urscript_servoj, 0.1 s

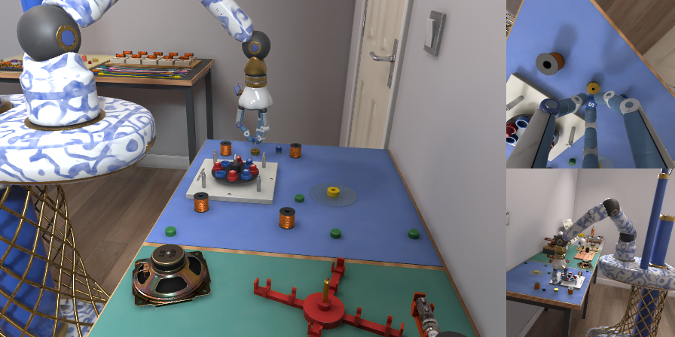R joints -67 56 -41 101 51 44 -12, 437 288 58, 0 0 -100, 98 19 0, 12, tips 0 -13 146, 13 7 147, -12 7 146. Torso joints 580. Base. Camera 547 -768 471, -10 90 -44, 99 11 1
servoj([-1.1708, 0.9707, -0.7078, 1.7630, 0.8898, 0.7601, -0.2024])
rq_move(234)
set_thumb([0.000, -0.013, 0.146])
set_index([0.013, 0.007, 0.147])
set_middle([-0.012, 0.007, 0.146])
set_torso([0.580])
set_base([0.000, 0.000, 0.0000])

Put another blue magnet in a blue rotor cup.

servoj([-1.1838, 0.8795, -0.7445, 1.9453, 0.9205, 0.7035, -0.2433])
rq_move(255)
set_thumb([0.000, -0.002, 0.141])
set_index([-0.001, -0.001, 0.139])
set_middle([0.001, 0.000, 0.138])
set_base([0.000, 0.000, -0.0002])
